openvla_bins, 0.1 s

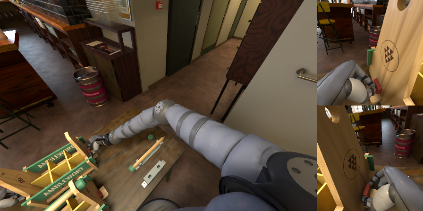R -383 259 666, -52 83 20, -64 -53 56, 14, tips 17 28 124, 16 69 125, 7 45 62, -10 43 56, -22 41 51. L -589 394 539, 45 25 86, 68 52 -51, 0, tips 14 -38 123, 18 -49 125, 6 -44 69, -10 -41 61, -21 -40 55. Base. Camera 722, 0 -70 -71

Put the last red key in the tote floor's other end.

128 127 127 128 128 128 0 128 128 128 128 128 128 128 128 128 128 128 128 128 128 128 128 128 128 128 128 128 0 128 128 128 128 128 128 128 128 128 128 128 128 128 128 128 128 128 128
